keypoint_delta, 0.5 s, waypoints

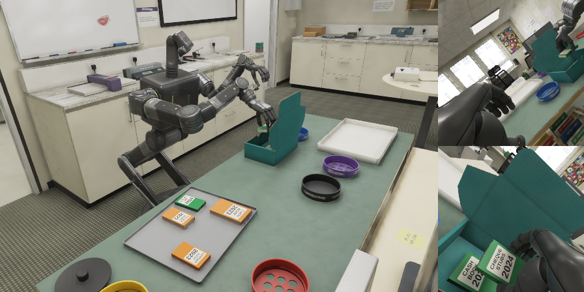R 207 521 1281, 17 98 -14, 76 -22 -61, 50, tips 14 15 124, 22 80 125, 4 80 125, -13 80 122, -27 77 109. L 244 449 1820, 29 82 -49, -42 57 70, 45, tips 15 -17 124, 21 -77 125, 4 -77 125, -12 -78 122, -28 -80 109. Base. Camera 654, -1 43 90, 100 3 0

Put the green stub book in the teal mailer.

R505499505510497493487505512t501519497i500492499m500495500r500497500l500500500 L499500499502497498498502504t500500500m500500501r500500500l500500500 B500500500
